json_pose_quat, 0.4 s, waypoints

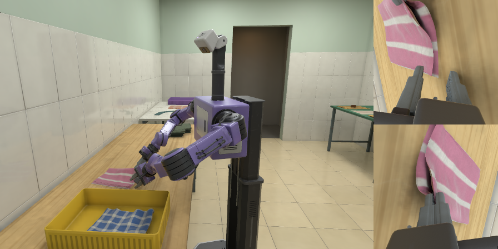R 454 -174 56, 68 17 -71, 69 18 70, 3. L 467 -41 39, 50 -54 -67, -46 49 -74, 35. Base. Camera 443 1107 616, -20 -95 -24, -98 21 -1
{"right": {"position": [0.454, -0.174, 0.056], "rotation": [0.233, 0.568, 0.731, 0.299], "gripper": 0.003}, "left": {"position": [0.467, -0.041, 0.039], "rotation": [0.148, -0.335, 0.851, -0.376], "gripper": 0.035}, "base": [0.000, 0.000, 0.000]}

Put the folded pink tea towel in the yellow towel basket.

{"right": {"position": [0.457, -0.170, 0.068], "rotation": [0.227, 0.574, 0.730, 0.293], "gripper": 0.000}}
